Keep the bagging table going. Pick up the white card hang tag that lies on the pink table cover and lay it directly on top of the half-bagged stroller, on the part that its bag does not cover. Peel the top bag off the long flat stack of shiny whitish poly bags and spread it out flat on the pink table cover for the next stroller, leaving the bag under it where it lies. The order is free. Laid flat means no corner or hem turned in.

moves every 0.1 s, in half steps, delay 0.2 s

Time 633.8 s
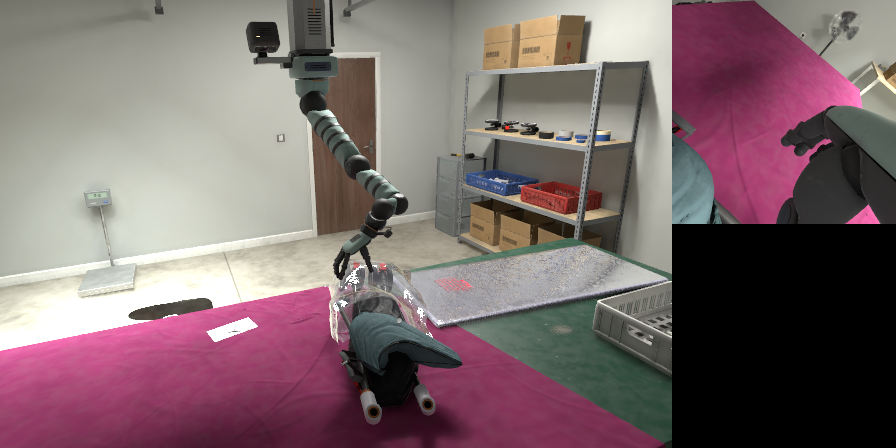C518 R507657594500600500406500465096t515488623i526605624m505606625r484606622l460602603e514580667

hold
Rt500503501i500497501m500496500r500496500l501497501
R500498500t500507501i499493501m500493500r501493500l501495503
Rt500510501i499490501m500490500r501490500l502493504
Rt500511500i499489500m500489500r501490500l501494503
Rt500511500i499490500m500489500r501489500l501494503
R500500498t500511500i499490500m500489500r501489500l501494502
Rt500511500i499490500m500489500r501489500l501493502
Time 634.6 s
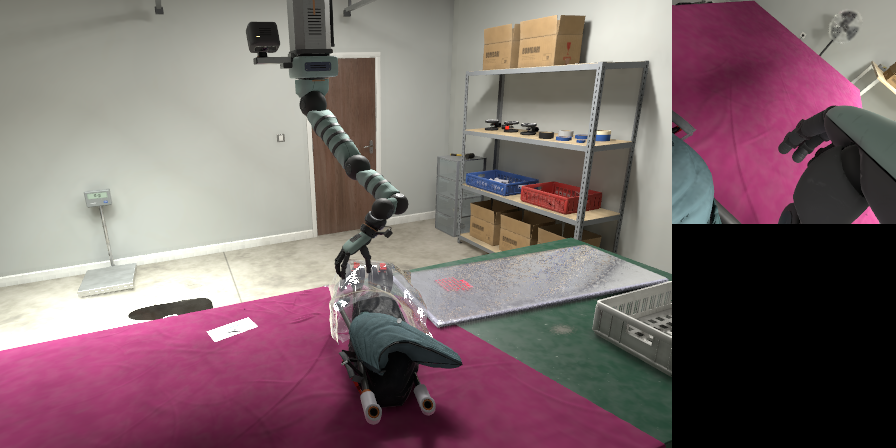C518 R507657594500600500406500465079t515500624i525593626m505594625r485594622l462593607e514580667

Rt500511500i499490500m500489500r501489500l502491501
Rt500511500i499490500m500489500r501490500l502490500
Rt500507500i500497500m500498500r500495500l502492500
Rt500498500m500499500r500499500l500501500 B502498498
Rt500499500i500498500m500498500r500498500l500500501 B506494494
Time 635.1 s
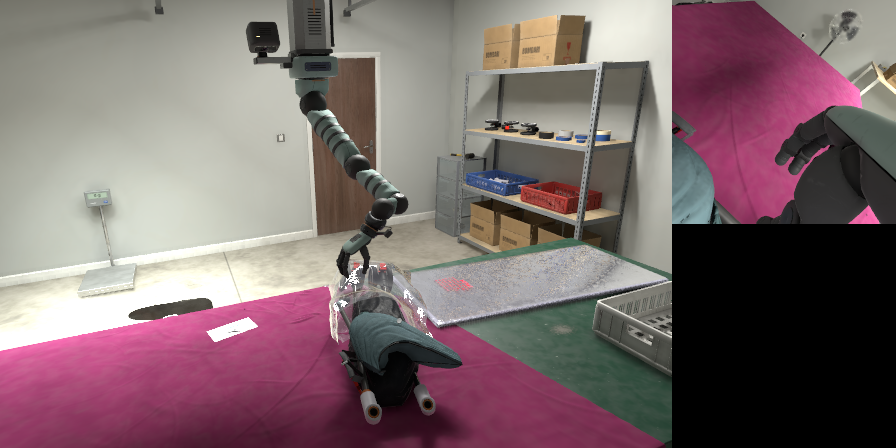C518 R507657594500600500406500465047t515516624i523578626m505578625r486578622l465580609e514580667

Rt500501500m500499500l501497500 B512489488
Rt501520497i499489498m500495499 B518483482
Rt500501500i500499500m500498500l500502499 B523476476
Rt500503500i500498500l500501500 B528471470
Rt499492501i500504500l500499500 B533467466
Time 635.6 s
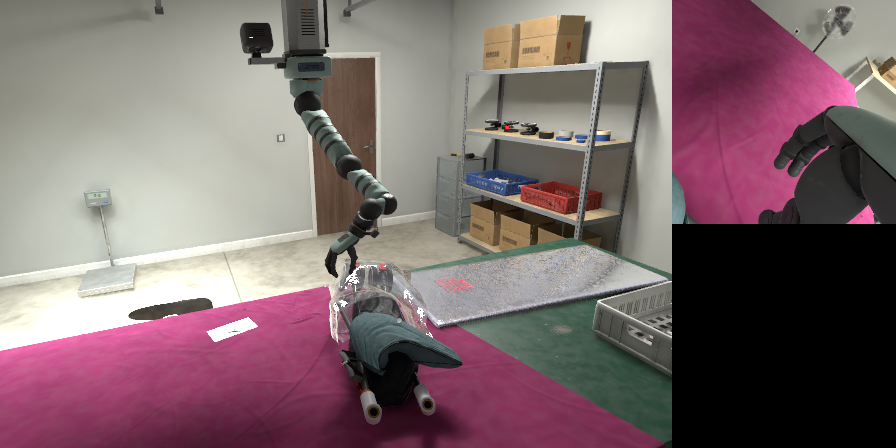C518 R493657596500600500405500469034t516524624i523572625m505575625r487575622l466577610e506579668

Ri500502500 B537463462
B540458458
Rt500499500 B542455454
B545453452
B547452451
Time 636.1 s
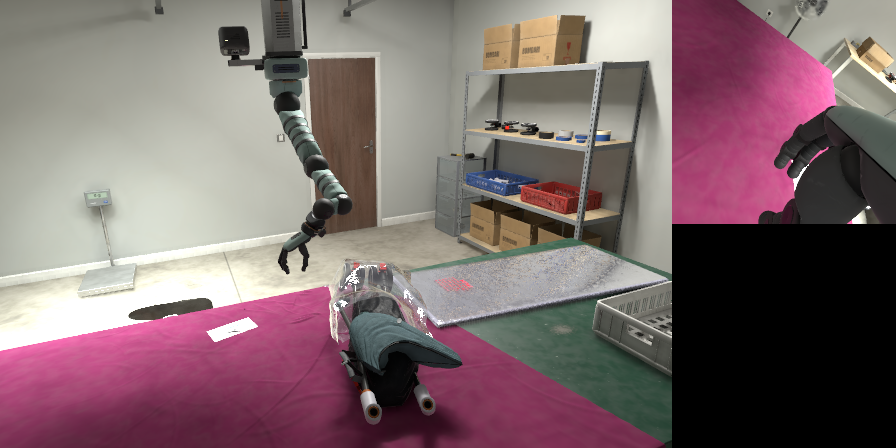C518 R449657607500600500401500483041t515519624i523575625m505575625r487575622l466576609e473579676

B547450450
B547450449
B547451450
R500500500 B546452451
B544454453
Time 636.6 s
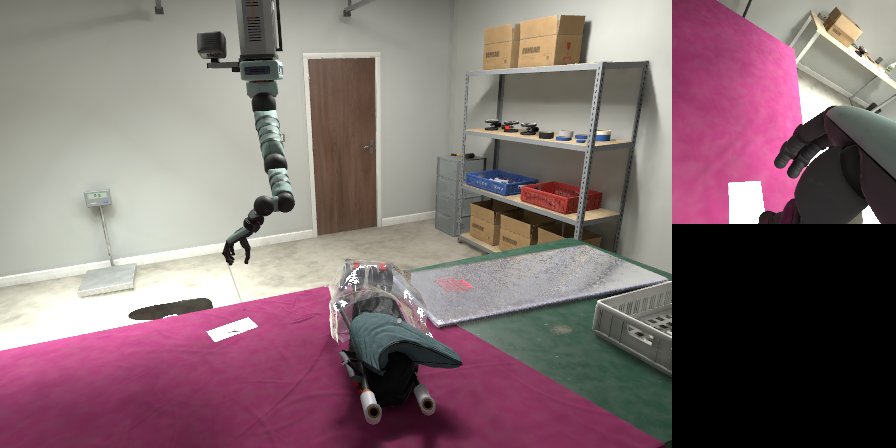C518 R393657632500600500400500502041t515519624i523575625m505575625r487575622l466576609e431580695

B541457456
B538460459
B535464463
B531469468
B526474473
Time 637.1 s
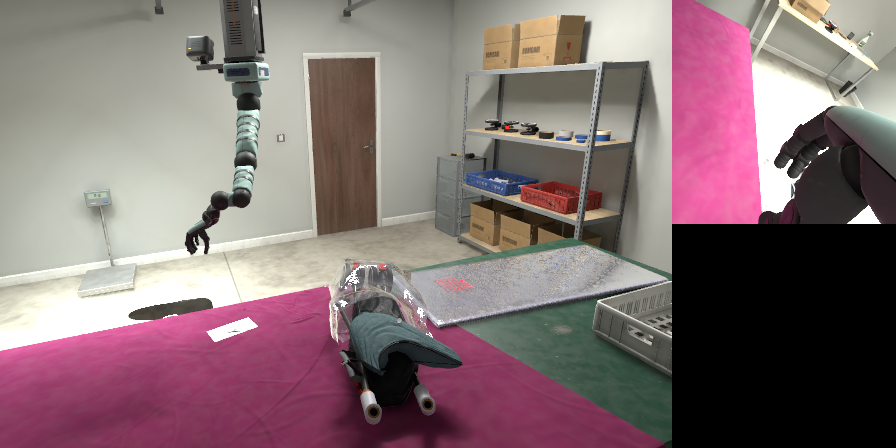C518 R348657663500600500402500519041t515519624i523575625m505575625r487575622l466576609e395580719

B521479478
B516484484
B510490490
hold
hold
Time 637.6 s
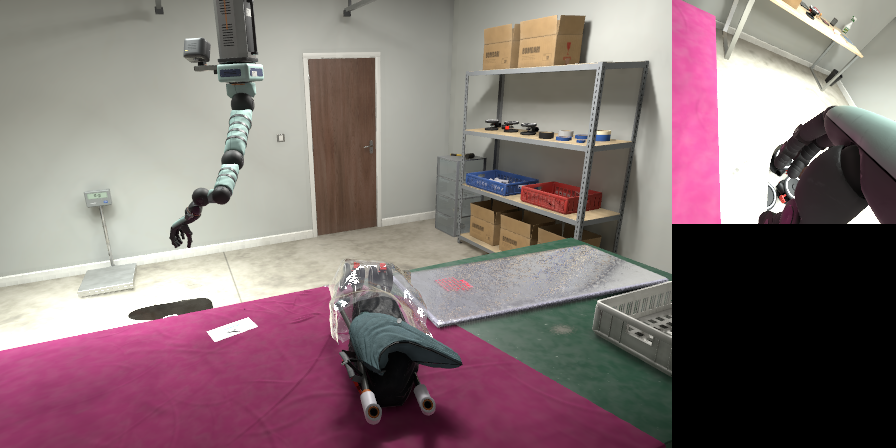C518 R327657681500600500404500528041t515519624i523575625m505575625r487575622l466576609e377580735

hold
hold
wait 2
R500502498500498500500
R500504494500496498500
R501506488500492496500
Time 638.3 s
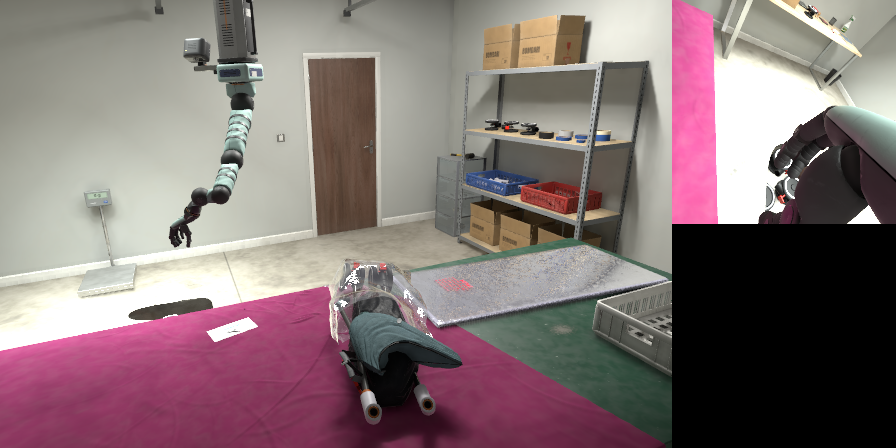C518 R327657682500600500404500528041t515519624i523575625m505575625r487575622l466576609e376580736

R501508484498488496500
R502512480498484494500
R502514476498482494500
R504514470498478494500
R507516467497474492500
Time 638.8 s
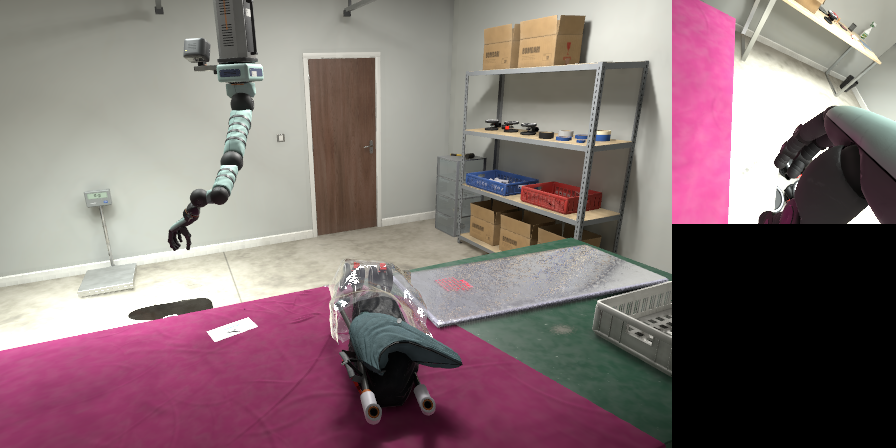C518 R327660677504600499402504517041t515519624i523575625m505575625r487575622l466576609e375581737

R509514465497472490500
R511514463497468490500
R515516465497466492500
R519514464495462492500
R523512462495460492500
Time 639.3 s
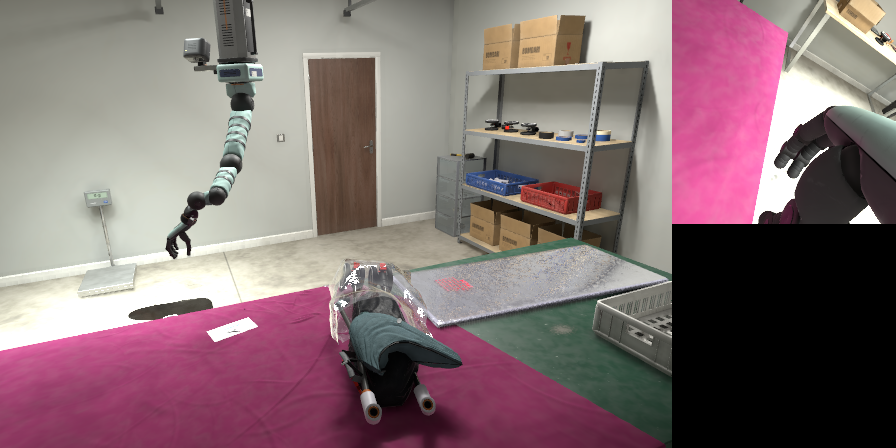C518 R330664668512599500401512490041t515519624i523575625m505575625r487575622l466576609e373585740

R525512466495458492500
R531506467493456493500
R534506475495454492500
R538504479496452494500
R541500483494452496500
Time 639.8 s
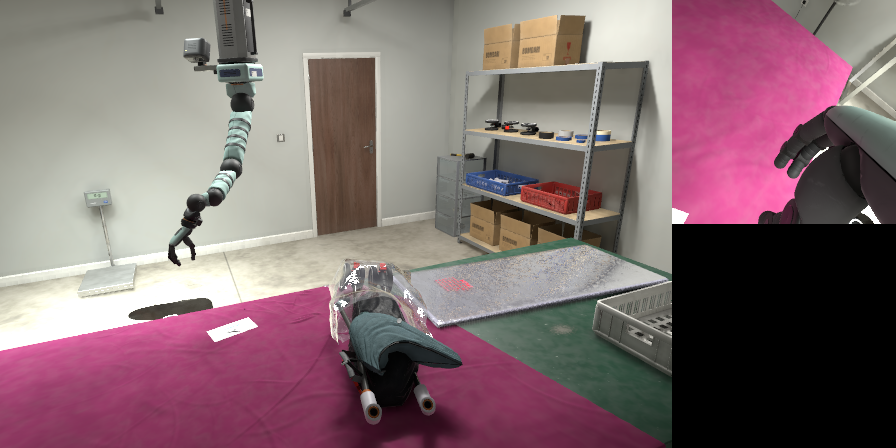C518 R338667659518598503414517452041t515519624i523575625m505575625r487575622l466576609e371591747

R545496488494450496500
R547490490494450498500
R548484492494454498500
R548478492492456499500
R544470492492456499500
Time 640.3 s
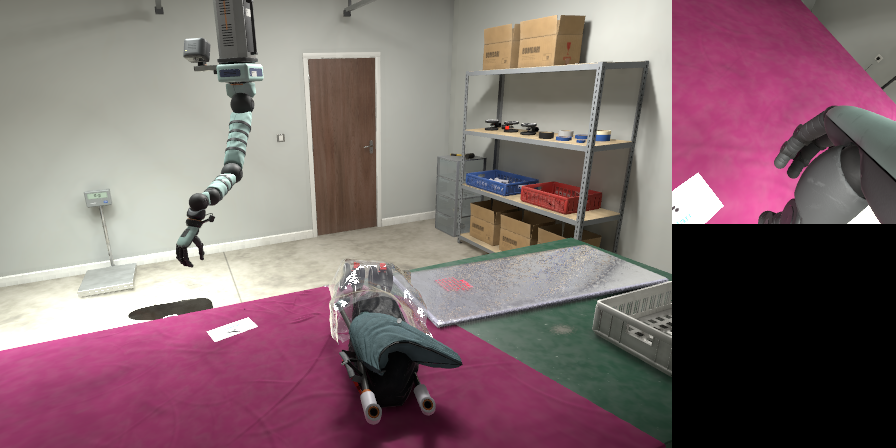C518 R350665655518598507446516417041t515519624i523575625m505575625r487575622l466576609e369597754

R544466494492460499500
R542464495492462499500
R540466501494464500500
R537466505494466502500
R533468509494466502500
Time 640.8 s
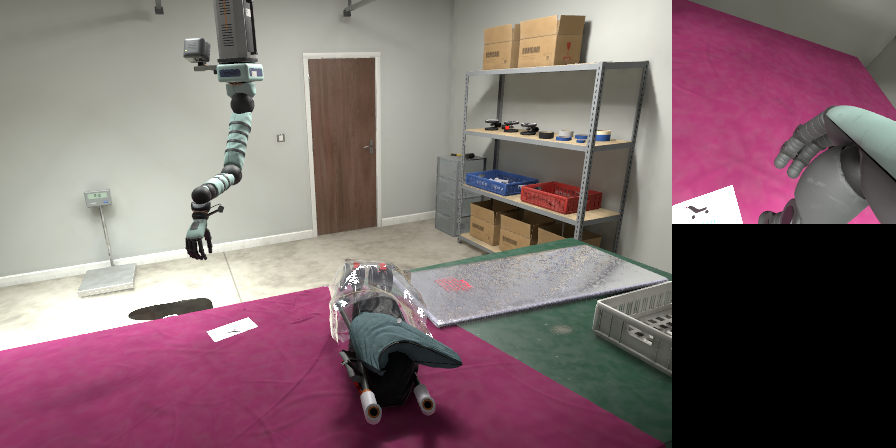C518 R362657653515599507482510402041t515519624i523575625m505575625r487575622l466576609e367600758

R527472514494468502500
R523474516496470504500
R522478518496472506500
R517480517496474506500
R516486519498476504500
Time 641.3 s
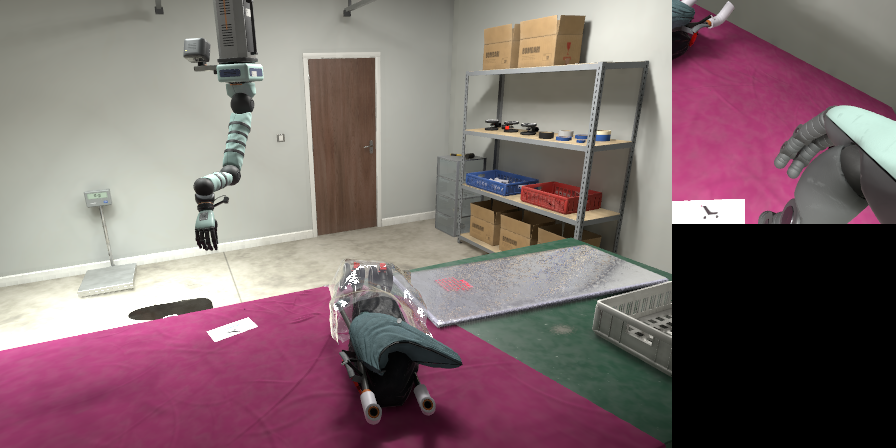C518 R370649657508600505512504401041t515519624i523575625m505575625r487575622l466576609e366601760

R511486517498480504500
R509488517498482506500
R507492517498484506500
R505494514498488504500
R503496510500490502500
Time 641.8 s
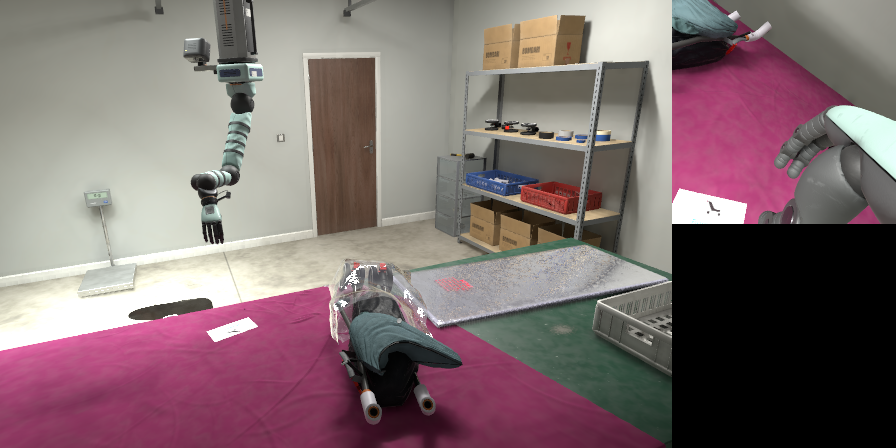C518 R373645662501600504532503405041t515519624i523575625m505575625r487575622l466576609e364601760

R503496508500492502500
hold
R500500502500498500500
hold
R500500500
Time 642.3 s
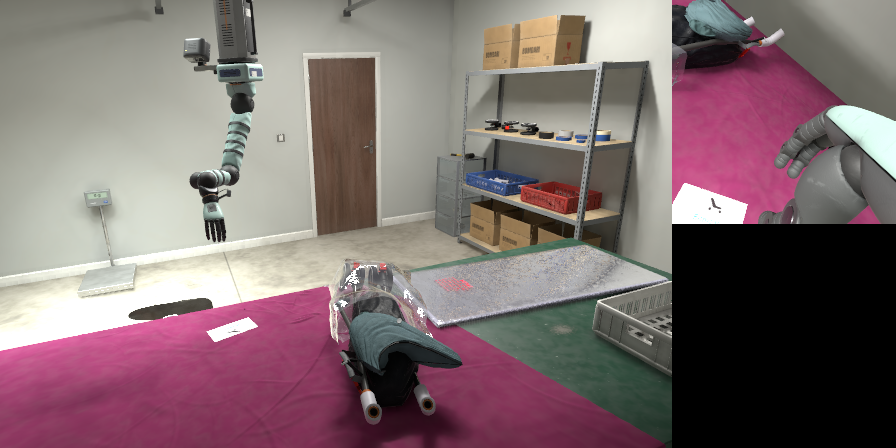C518 R374644664499600503539503408041t515519624i523575625m505575625r487575622l466576609e364601761

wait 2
R500502500
R500508500e500508500
R500518500e500518498
R500526500e500526498
R500532500e500532498
R500538500e500538500
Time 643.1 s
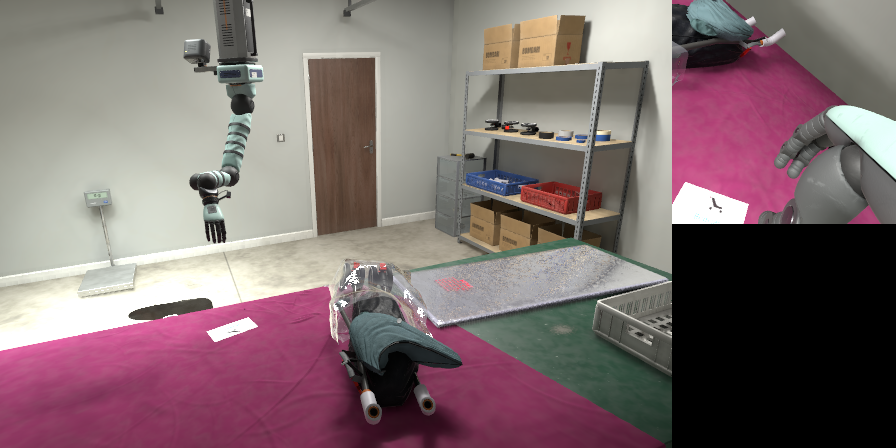C518 R374646664499600503539503408041t515519624i523575625m505575625r487575622l466576609e364603761

R500546500e502542502
R500550500e502544504
R502548500e502544504
R500542500e502542500
R500540500e500540500
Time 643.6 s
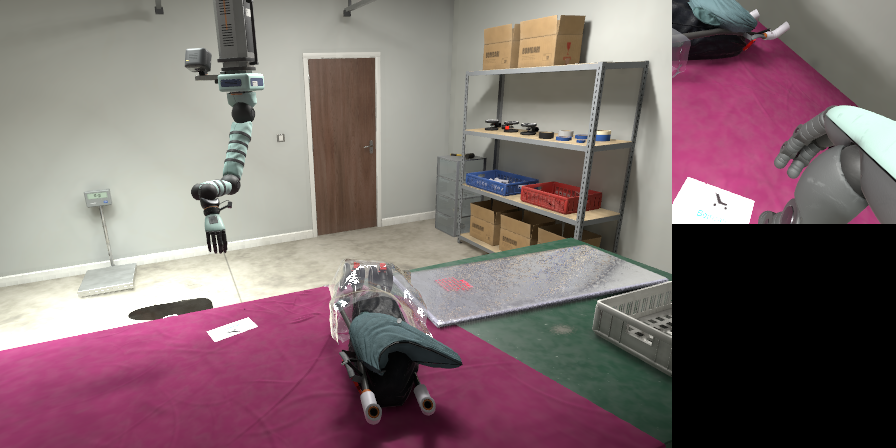C518 R374657664499600503539503408041t515519624i523575625m505575625r487575622l466576609e364613761

R500540500e500540500
R500542500e500540500
R500540502e500540500
R500536502e500540500
R500540500e500540500
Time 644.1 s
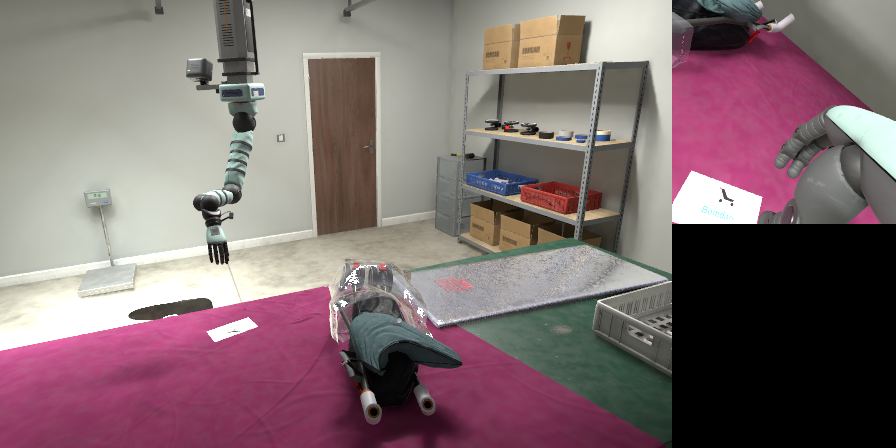C518 R374669664499600503539503408041t515519624i523575625m505575625r487575622l466576609e364625761

R498540498e500540500
R500542500e500540500
R500540500e500540500
R500538502e500540500
R500540500e500540500
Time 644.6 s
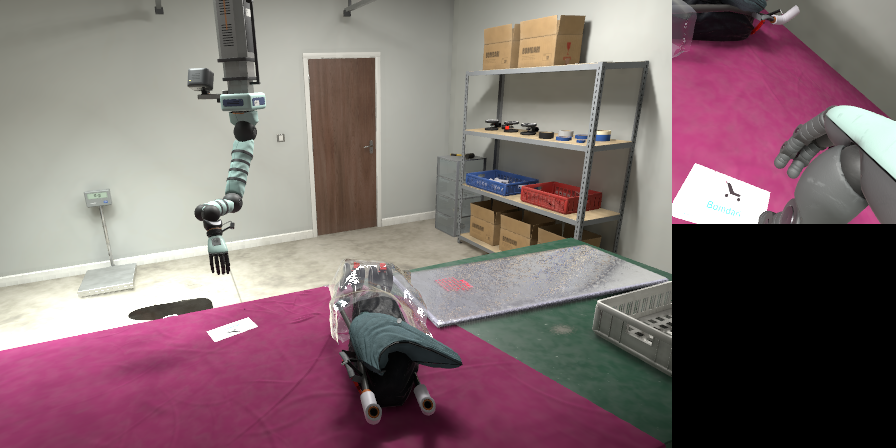C518 R373680664499600503539503408041t515519624i523575625m505575625r487575622l466576609e364636761

R500540500e500540498
R500540500e500540498
R500540500e500540500
R500538500e500540500
R500540500e500540500
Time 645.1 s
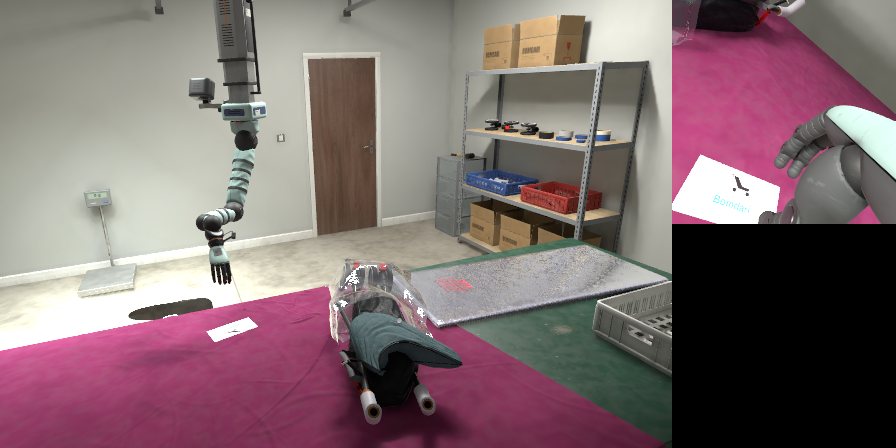C518 R374692664499600503539503408041t515519624i523575625m505575625r487575622l466576609e364647761

R500540498e500540500
R500538500e500540498
R500540500e500542500
R500542500e500542500
R500542500e500542500
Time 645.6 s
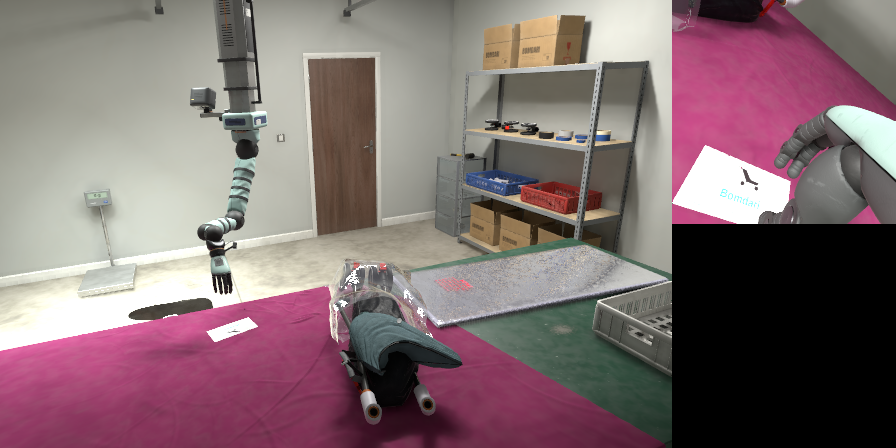C518 R374703664499600503539503408041t515519624i523575625m505575625r487575622l466576609e364658761

R500540500e500540500
R500536500e500538498
R500528500e498536496
R500518500e498526496
R500510500e500514498
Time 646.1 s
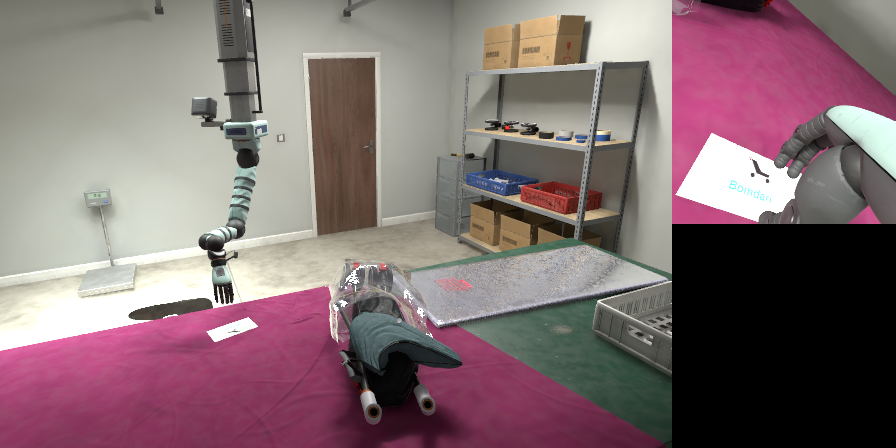C518 R374714664499600503539503408041t515519624i523575625m505575625r487575622l466576609e364670761

hold
hold
R501530490504500502500
R505562482506500502500
R506574477506500504500
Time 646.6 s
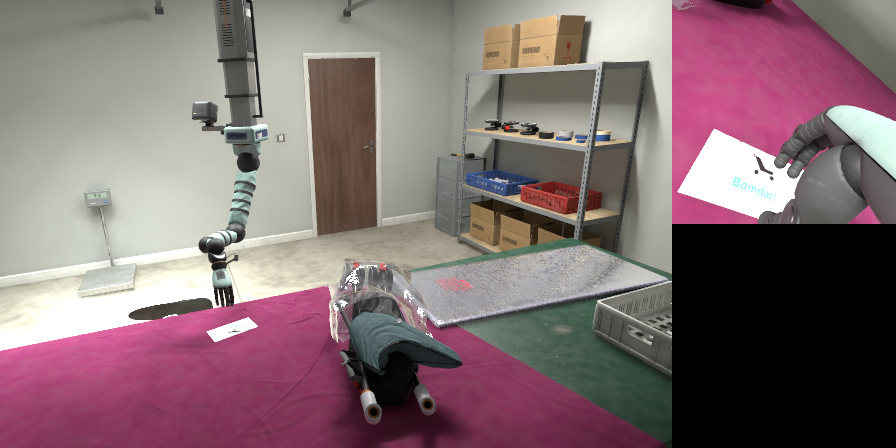C518 R374716664499600503539503408041t515519624i523575625m505575625r487575622l466576609e364674761

R504572480506502504500
R505560482504502504500
R503546488502500504500
R501532492502500502500
R500522494
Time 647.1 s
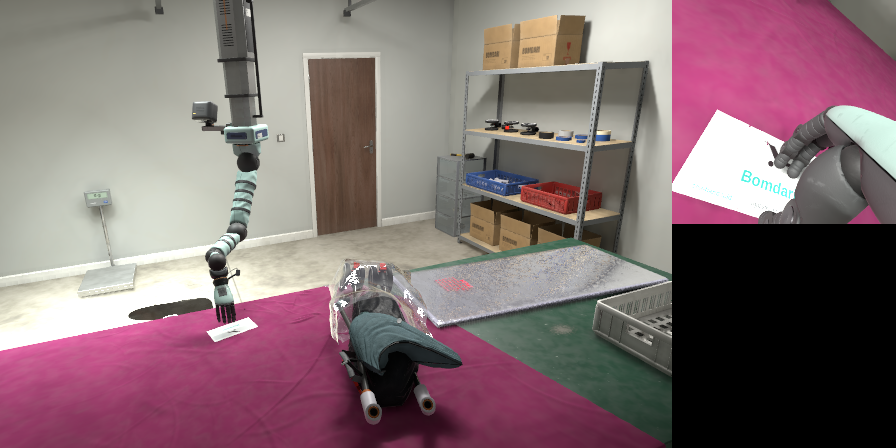C518 R375734659497599509538510408041t515519624i523575625m505575625r487575622l466576609e367672757

R502518494500500502500
R502516498502500502500
R502510498m500501500
hold
Ri500504501m500503501
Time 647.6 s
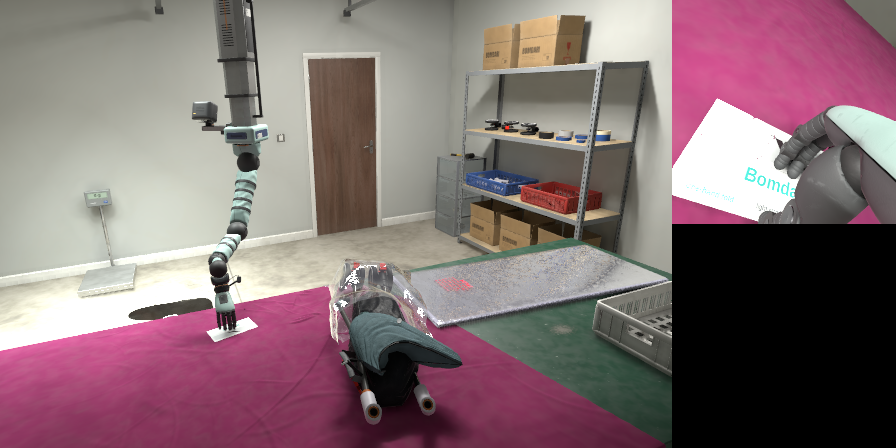C518 R375739657495599511538512408040t515519624i523573625m505573625r487575622l466576609e368670754

Ri500505501
R498508506m500504501
R496506520502502500500i501506501
R491504541502504500500i501506501m500505501
R491506563502508500500i500504501
R492506577502510500500m500500501
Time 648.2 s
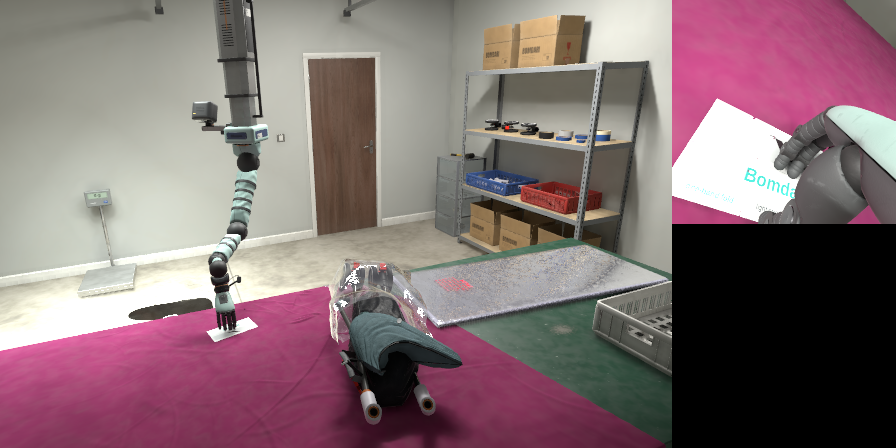C518 R375739658496599510538511408042t515519624i523575625m505576625r487575622l466576609e368671756

R493508585502512502500i500497500m500498500
R493508585504512502500i499494499
R493508585504512500500i499493499m500498499
R491508585504514500500i499492499
R493506585504514500500i499494500
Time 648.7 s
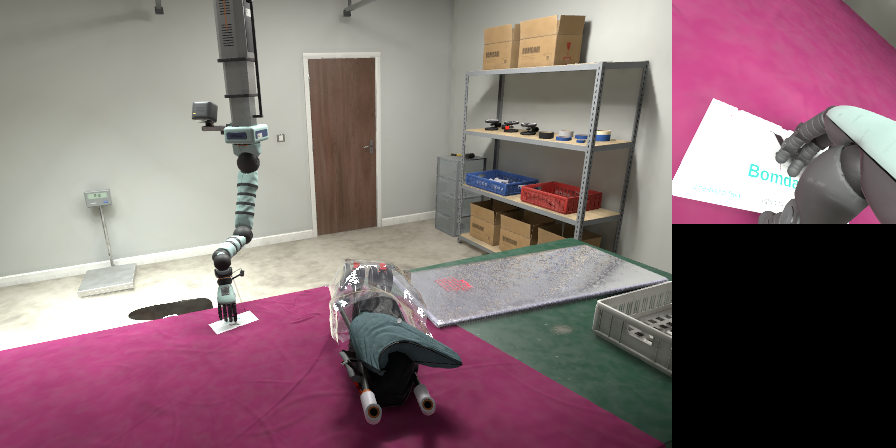C518 R373739676496599510529511405045t515519624i524581626m505576626r487575622l466576609e370682775

R495506583502512500500i499494500
R494506573502510502500
R495506563504508502500i500496500
R497506538504506500500
hold
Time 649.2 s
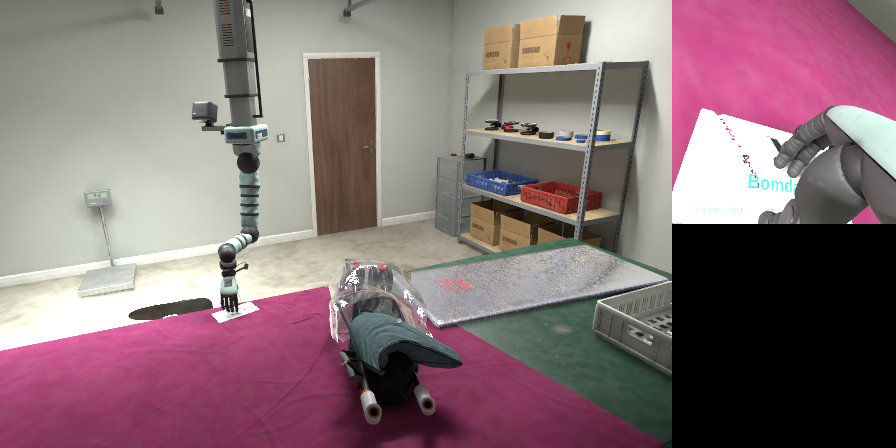C518 R371739697498599511517511402042t515519624i523575626m505575625r487575622l466576609e374688796

hold
R492506525502496502500t500498500i500499499m500502500r500502500l500501500
R484506545502494500500i500500499l500502500
R482506552494496498500t500498500
R483508543486496497500i500502500
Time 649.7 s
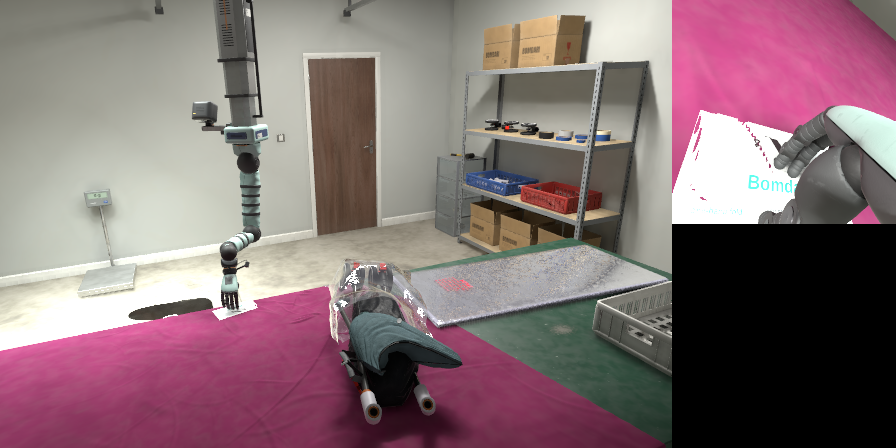C518 R370739702498599511516511402041t515518624i523574625m505576625r487576622l466576609e375689801

R487510541478494496500i500503500
R487514537469494494500
R490514531465494493500
R492516525465494491500m500497500
R493516519463496491500i500500501
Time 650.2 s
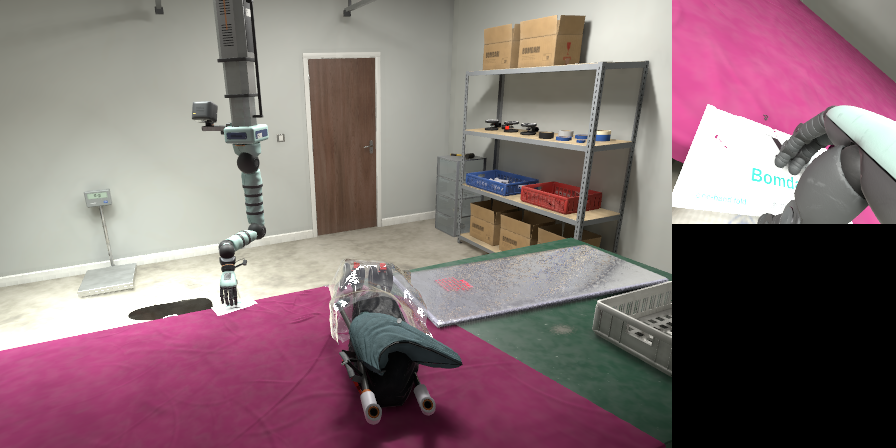C518 R366741712501600493521493403046t515517624i523577625m505580625r487577622l465578610e381689815

R495516514465496491500m500495500
R497516510465494489500
R498516504465494489500
R498516504465498489500m500495499
R500516502465500489500m500495499
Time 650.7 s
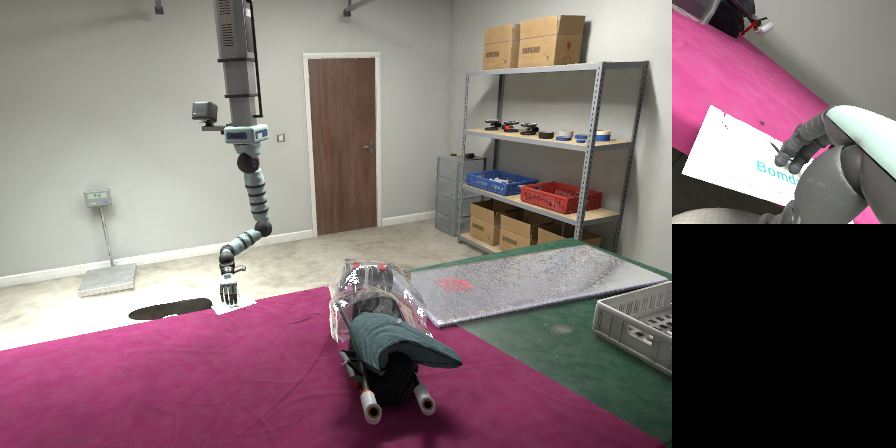C518 R365744715511591459524458412047t515517624i523577626m505580626r487577622l465578609e388688820

R502516502465500489500m500495499
R502516500465500491500i500501499m500495499
R502514500471500492500
R502512500477500494500
R502510498481498493500
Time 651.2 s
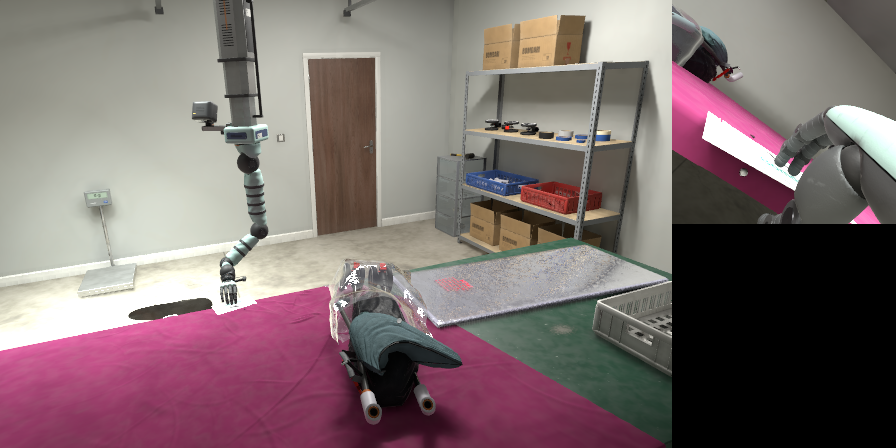C518 R365746714519570431519429432046t515516624i523577625m505578625r487577622l465578609e382689813

R500506498485498493500t500503500i500497500m500499500r500497500l501498500
R500500500494500496500t500505500i500496500m500500501r500495500l501496500
R502496500r500495500l501496500
R504496502t500504500i500496501m500501500r500495500l501496500
R500494500t500504500r500495500l501496500
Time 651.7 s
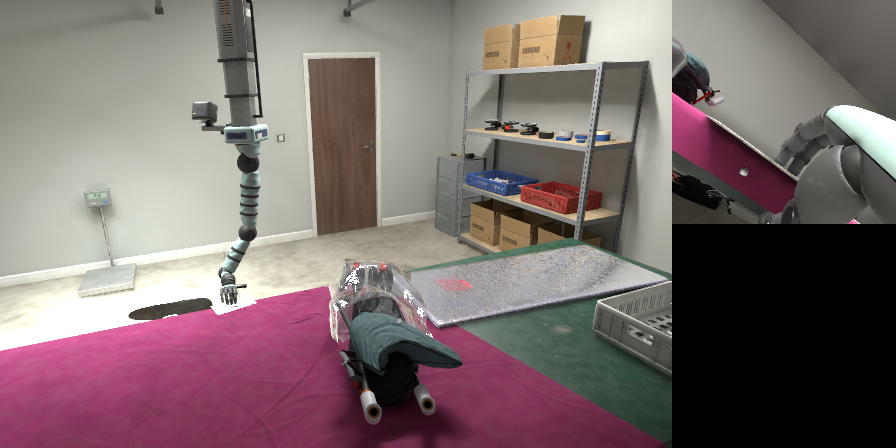C518 R365747713522557421516418445043t515519624i523576625m505577625r487575622l466576609e369689805

R498494500i500496500r500495500l501496500
R500494500t500504500i499494500r500494500l501495500
R500494500t500504500i499494500r500494500l501495500
R500494500r500494500l501495500
R500494500t500504500i499494500r501494500l501495500
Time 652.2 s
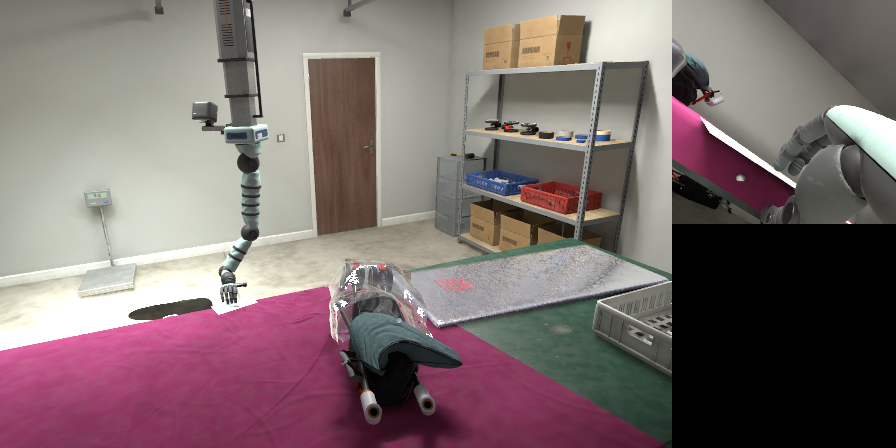C518 R365746713522558421516418445035t515524624i523571625m505578625r487567622l467570610e372689807

R500494500t500504500i499494500r501494500l501495500
R502494500t500504500i499494500r501494500l501494500
R500494500t500504500i499494500r501494500l501494500
R500494500t500504500i499494500r501494500l501494500
R498494500t500504500i499494500r501494499l501494500
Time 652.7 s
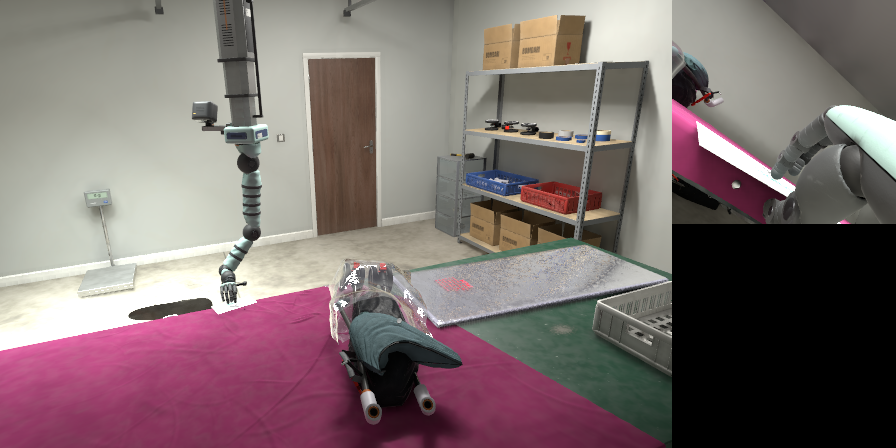C518 R365744713522558421516418444025t515530624i522562626m505578625r488558622l469562610e374689808

R500494500t500504500i499493499r501494499l501494500
R500494500t500504500i499493499r501494499l501494500
R500494500t500504500i499493499l501494500
R500494500t500505500
R500494500t500505500i500494499r500498500
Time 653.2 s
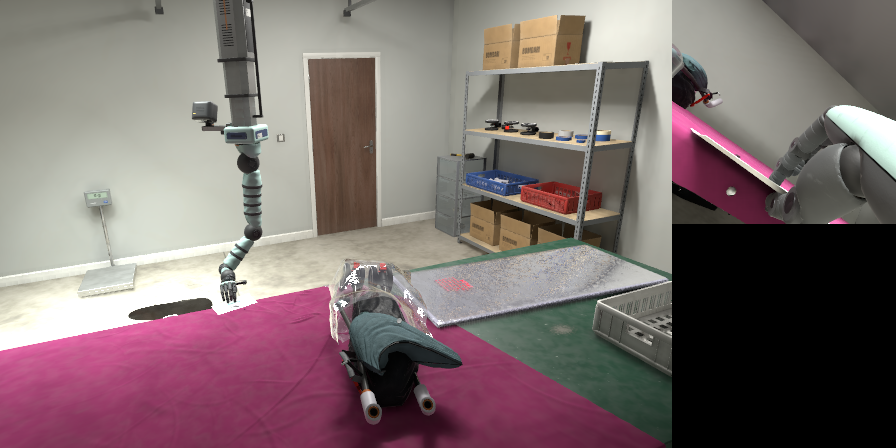C518 R365742713522558421516418445015t515535624i521553626m505578625r489550622l471553610e376689809

R500496500t500506499
Rt500507499
Rt501507498m500499500r499509500l498510500
Rt501511497i500494498m500498500
Rt502515495i499491497m500496500l498508500
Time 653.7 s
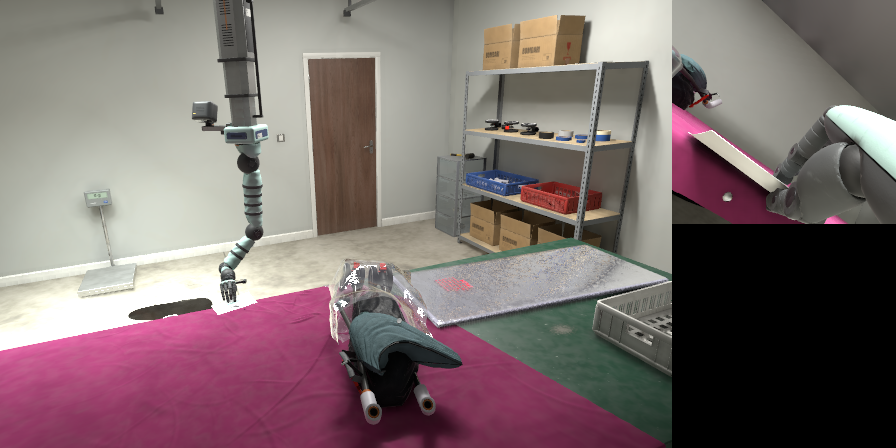C518 R365741713522558421516418445013t515537625i521550626m505578625r489548622l472549610e377689810

Rt502515495
Rm500498499
Rt501514495r500499500l500499500
R502488498
R504468494
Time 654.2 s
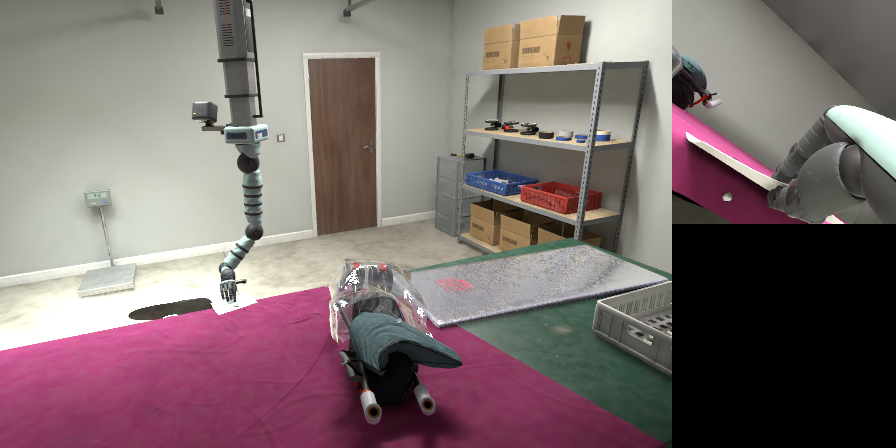C518 R365741713522558421516418445008t515539625i521551626m505574625r488557622l470558610e377689810

R509446487
R512426477
R520416468500500500500
R527416460500500500500
R534420453500498502500
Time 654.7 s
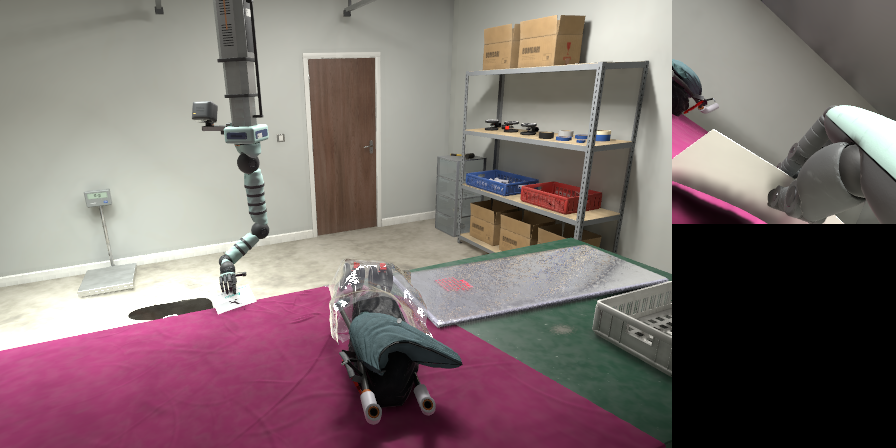C518 R367727709522558422516419444008t515539625i521551626m505574624r488557622l470557610e384689815

R538422447500498502500
R542426442502500500500
R544428442502500500500
R544430442
R542432442502500502500
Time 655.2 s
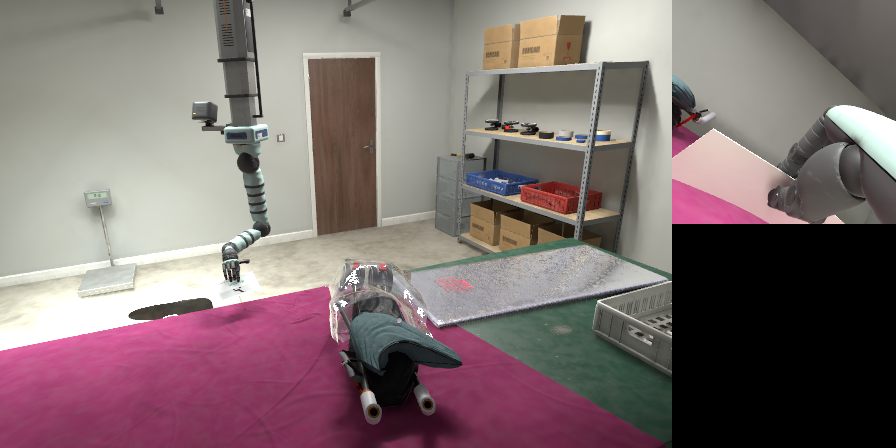C518 R378706695523560423517420442008t515539625i521551626m505574624r488557622l470557610e385688821

R544430442502498502500
R544430442502498500500
R543430440502498500500
R544430442502498502500
R544430442502500502500
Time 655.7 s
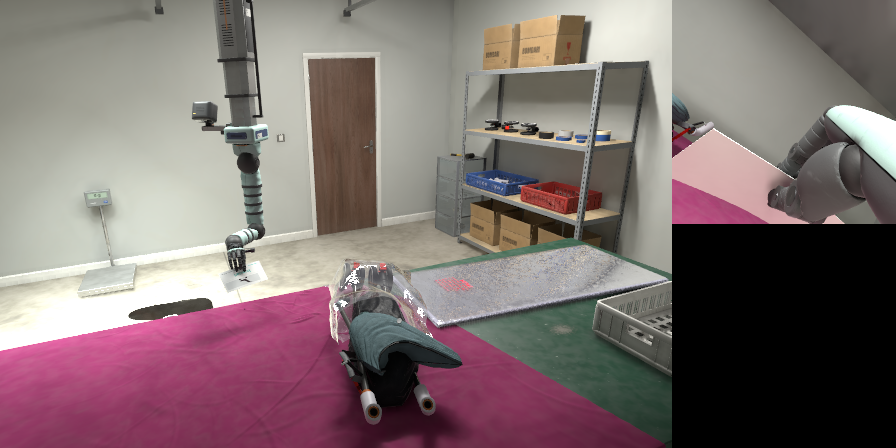C518 R390687679524562425518422441008t515540625i521551626m505574624r488557622l470557610e379689813

R544432444502500500500
R540436447502498500500
R534442453502498502500
R524460468
R511484487
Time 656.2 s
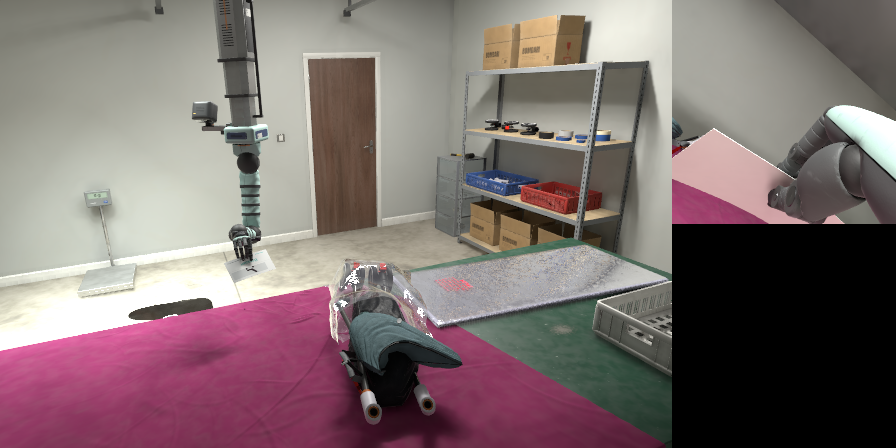C518 R401668664524564427520423439008t515540625i521551626m505574624r488557622l470557610e377687793

hold
hold
hold
hold
B498501500
B492502501
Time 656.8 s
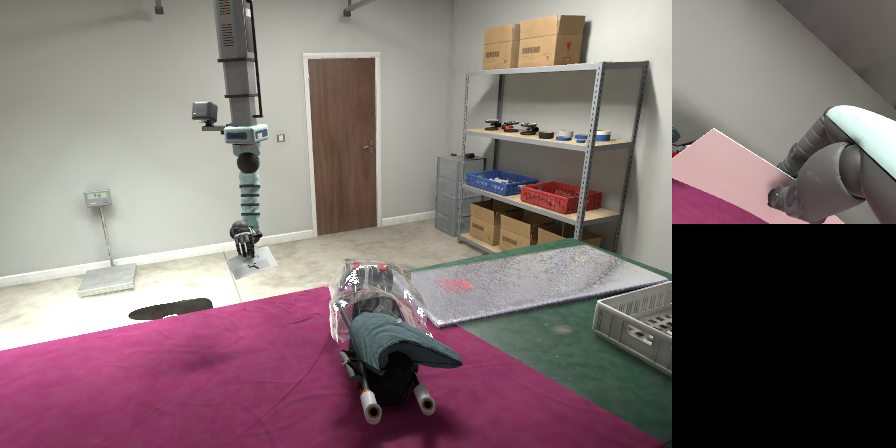C518 R404664661524564427520423439008t515540625i521551626m505574624r488557622l470557610e377686787

B483504503
B473506504
B465507505
B457509506
B451510508
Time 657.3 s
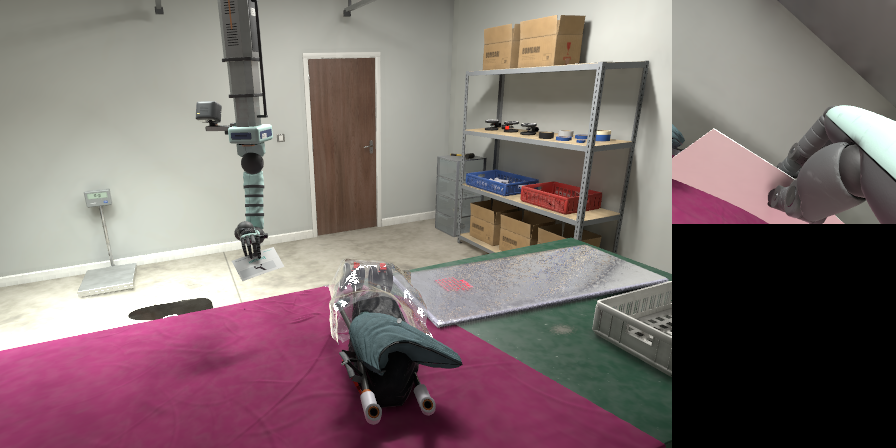C518 R413665657525564427521423439008t515540625i521551626m505574624r488557622l470557610e383686784

B446512509
B441513509
B437513509
B435513509
B434514510
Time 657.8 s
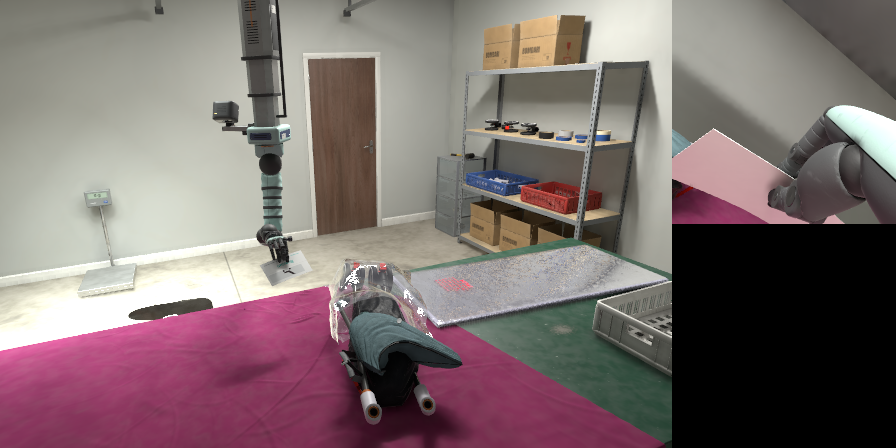C518 R444664644527564428523423440008t515540625i521551626m505574624r488557622l470557610e409686771

B433514510
B435514510
B438513509
B442512509
B447511508
